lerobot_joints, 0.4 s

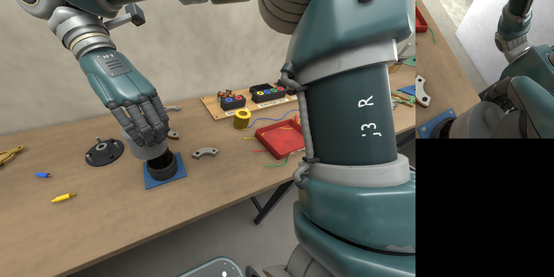R joints 140 7 -119 82 160 -115 -150, 385 6 159, -1 0 -100, -86 -51 1, 70, tips 16 1 126, 21 84 126, 4 89 125, -13 86 122, -28 85 109. Torso joints 448. Base. Head -20 45. Camera 129 -29 352, 66 -24 -71, -34 -94 0
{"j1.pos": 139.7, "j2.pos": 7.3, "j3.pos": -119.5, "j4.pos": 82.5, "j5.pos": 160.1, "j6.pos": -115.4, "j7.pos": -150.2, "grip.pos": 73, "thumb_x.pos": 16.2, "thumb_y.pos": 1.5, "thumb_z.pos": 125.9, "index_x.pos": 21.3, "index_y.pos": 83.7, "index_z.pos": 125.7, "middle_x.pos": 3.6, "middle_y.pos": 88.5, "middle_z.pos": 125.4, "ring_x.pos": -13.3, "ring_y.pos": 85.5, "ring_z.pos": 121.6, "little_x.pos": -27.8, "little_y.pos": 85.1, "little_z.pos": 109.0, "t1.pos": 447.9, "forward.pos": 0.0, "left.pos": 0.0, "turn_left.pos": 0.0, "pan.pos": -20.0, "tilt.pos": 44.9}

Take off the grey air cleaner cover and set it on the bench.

{"j1.pos": 129.0, "j2.pos": 7.1, "j3.pos": -106.4, "j4.pos": 76.6, "j5.pos": 165.0, "j6.pos": -104.2, "j7.pos": -109.5, "grip.pos": 57, "thumb_x.pos": 15.2, "thumb_y.pos": 38.5, "thumb_z.pos": 123.9, "index_x.pos": 19.8, "index_y.pos": 65.9, "index_z.pos": 123.7, "middle_x.pos": 4.1, "middle_y.pos": 77.1, "middle_z.pos": 124.2, "ring_x.pos": -12.4, "ring_y.pos": 78.4, "ring_z.pos": 121.3, "little_x.pos": -27.8, "little_y.pos": 85.2, "little_z.pos": 108.9, "t1.pos": 448.5, "forward.pos": 0.0, "left.pos": -0.1, "turn_left.pos": 0.0, "pan.pos": -20.0, "tilt.pos": 44.9}
